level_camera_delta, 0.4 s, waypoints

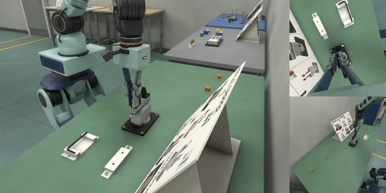R -40 333 589, -1 100 0, -81 -1 59, 9. Base. Camera 455, 0 48 88, 100 0 0

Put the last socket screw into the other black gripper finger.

R499500505499565500497 B500500500
